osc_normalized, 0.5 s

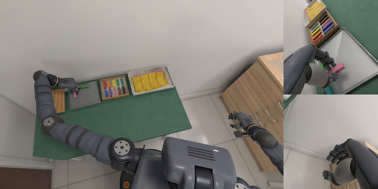R 442 -300 111, 17 4 -99, 95 25 17, 25, tips 15 27 125, 21 67 125, 4 67 125, -12 67 121, -28 69 109. L 348 687 52, 3 2 -100, -53 85 0, 9, tips 15 -35 124, 24 -60 125, 6 -59 126, -10 -42 56, -22 -41 51. Base. Camera 20 145 924, 46 11 -88, 30 -95 3

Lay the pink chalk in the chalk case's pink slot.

[0.000, 0.000, 0.000, 0.000, 0.000, 0.000, 0.48, 0.000, 0.000, 0.000, 0.000, 0.000, 0.000, 0.000, 0.000, 0.000, 0.000, 0.000, 0.000, 0.000, 0.000, 0.000, 0.206, -0.450, 0.076, 0.000, 0.004, -0.021, 1.00, 0.000, 0.000, 0.000, 0.000, 0.000, 0.000, 0.000, 0.000, 0.000, 0.000, 0.000, 0.000, 0.000, 0.000, 0.000, 0.000, 0.000, 0.000]
